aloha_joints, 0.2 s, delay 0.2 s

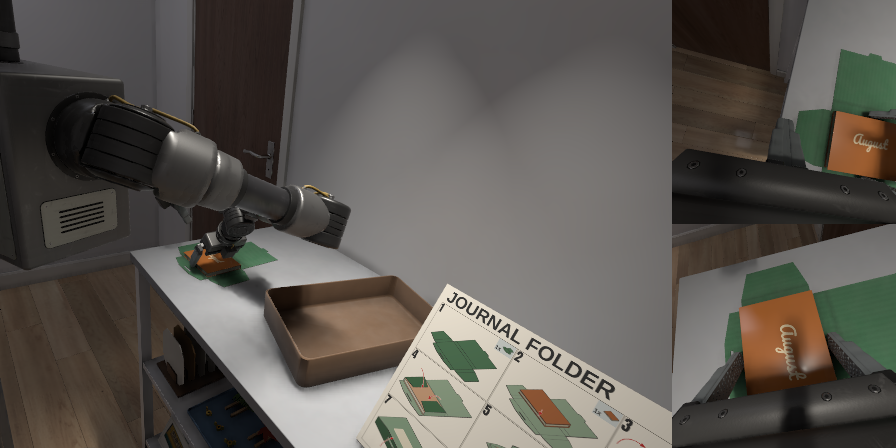R joints 64 33 -89 106 -43 -21 -103, 499 -55 19, 22 56 -80, 93 -36 0, 110. L joints 89 23 -108 107 -58 -31 -33, 564 105 77, 44 -17 -88, -37 -93 0, 0. Torso joints 739. Base. Camera -329 -741 561, 87 34 -35, 41 -90 14
[1.555, 0.395, -1.890, 1.870, -1.004, -0.539, -0.571, 0.00, 1.117, 0.572, -1.547, 1.848, -0.757, -0.366, -1.801, 1.00, 0.739, 0.000, 0.000, 0.000]

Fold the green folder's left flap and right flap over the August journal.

[1.550, 0.391, -1.891, 1.864, -1.001, -0.541, -0.574, 0.00, 1.168, 0.586, -1.522, 1.924, -0.827, -0.390, -1.675, 0.91, 0.739, 0.000, 0.000, 0.000]
